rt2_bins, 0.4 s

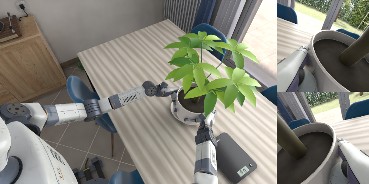R 772 -65 132, 17 82 -55, 98 -22 -2, 96, tips 9 -34 108, 15 132 105, 2 127 112, -13 121 113, -28 117 92. L 770 17 131, 17 -82 -55, -98 -21 2, 96, tips 11 34 109, 16 -134 103, 2 -130 110, -13 -123 111, -28 -118 92. Base. Camera 264 -288 979, 33 50 -80, 79 -61 -5

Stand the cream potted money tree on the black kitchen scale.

0 128 128 128 128 128 128 0 128 128 128 128 128 128 128 128 128 128 128 128 128 128 128 128 128 128 128 128 128 0 128 128 128 128 128 128 128 128 128 128 128 128 128 128 128 116 49 107
